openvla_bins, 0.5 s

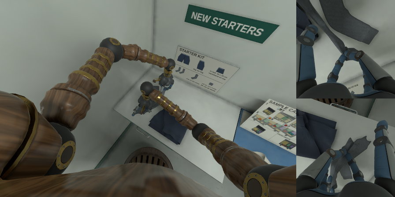R -9 85 899, 0 53 85, -45 -76 47, 0, tips 0 -9 179, 125 0 174, -1 10 179, -116 0 177. L 152 -94 1008, 0 53 85, -90 -38 23, 0, tips 0 8 179, 115 0 177, 0 -10 179, -116 0 177. Base. Head 10 58. Camera 1736, 0 -52 -85

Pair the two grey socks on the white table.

121 134 148 128 128 128 0 128 128 128 128 128 128 128 128 128 128 128 128 120 134 147 128 129 130 0 128 128 128 128 128 128 128 128 128 128 128 128 128 128 128 128 128
